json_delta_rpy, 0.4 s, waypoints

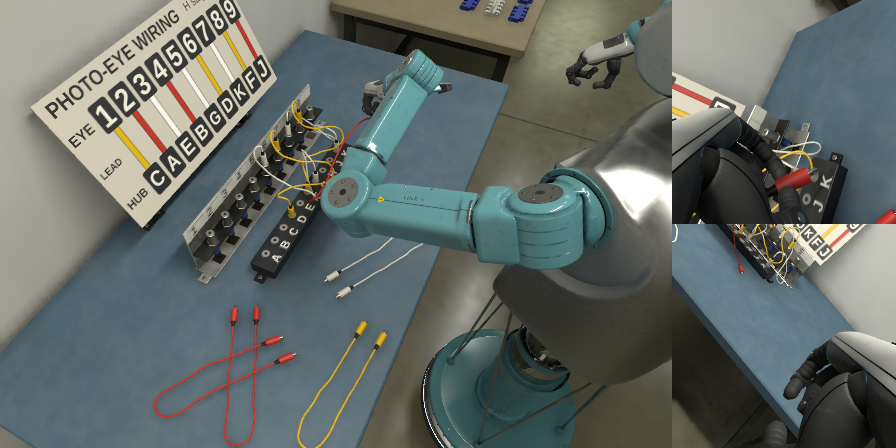R 387 -321 192, 0 0 -100, 70 72 0, 14, tips 17 26 106, 17 67 108, 6 44 74. L 542 181 182, 2 12 -99, -100 -5 -2, 1, tips 18 -35 105, 19 -57 107, 6 -45 63. Base. Camera -137 666 909, 52 -29 -80, -49 -87 0

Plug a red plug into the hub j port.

{"right": {"thumb": {"thumb_x": -0.2, "thumb_y": -0.2, "thumb_z": -0.1}, "index": {"index_x": -0.4, "index_y": -0.7, "index_z": -0.1}, "middle": {"middle_x": 0.0, "middle_y": 0.0, "middle_z": -0.7}}, "left": {"position": {"x": 18.1, "y": 17.5, "z": 0.0}, "rotation": {"roll": 15.9, "pitch": 0.3, "yaw": -22.8}, "grip": 0.00, "thumb": {"thumb_x": 2.3, "thumb_y": -15.1, "thumb_z": -8.8}, "index": {"index_x": 3.4, "index_y": 14.2, "index_z": -8.7}, "middle": {"middle_x": 0.0, "middle_y": 0.0, "middle_z": -0.1}}}
